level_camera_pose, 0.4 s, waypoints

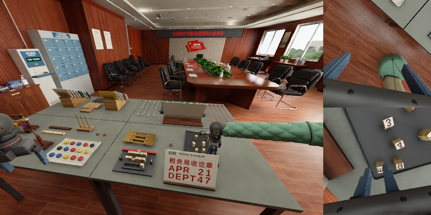R 333 642 527, -1 100 0, 35 0 94, 24. L -565 442 299, 0 100 0, 96 0 28, 110. Camera 736, 0 48 88, 100 0 0
R583660382499600500535500594024 L359611325500600500596500528110

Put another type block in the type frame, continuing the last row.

R589665381500600500535500594024
